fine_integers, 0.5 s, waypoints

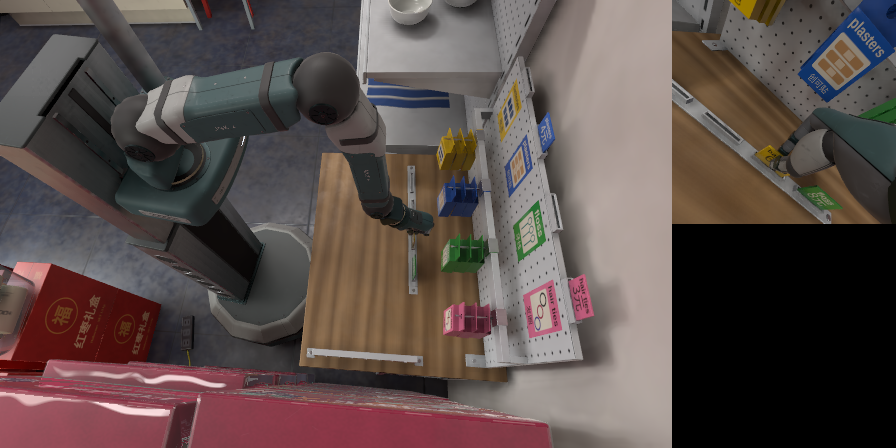R 581 95 47, 0 0 -100, 99 15 0, 0, tips 15 38 125, 17 51 125, 7 43 69. Base. Camera 512 -317 981, -16 38 -91, 97 22 -7
58101,9548,4714,20462,23834,19,0,1525,3797,12531,1678,5098,12536,667,4337,6894,0,0,0

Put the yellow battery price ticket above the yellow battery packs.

58017,10247,6239,20483,23789,-24,0,1624,4868,12201,1751,4659,12317,667,4337,6573,-16,0,3
